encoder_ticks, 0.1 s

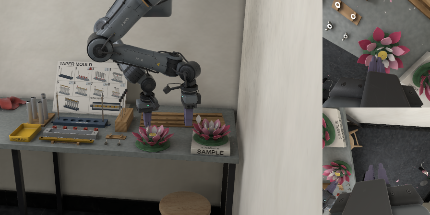R joints -49 -4 -6 129 35 -78 -34, 142 -250 242, 0 0 -100, 0 -100 0, 15. L joints -43 0 -48 90 57 -46 94, 4 46 115, 1 11 -99, 98 19 3, 4. Torso joints 747. Base. Camera -158 -1797 898, 11 93 -36, 99 -12 1
1489,2003,1984,3516,2448,1160,1664,15,1564,2045,1503,3069,2697,1521,3122,4,747,0,0,2048

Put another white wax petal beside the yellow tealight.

1489,2003,1984,3516,2448,1160,1663,15,1574,2035,1524,3026,2650,1538,3157,0,747,0,0,2048
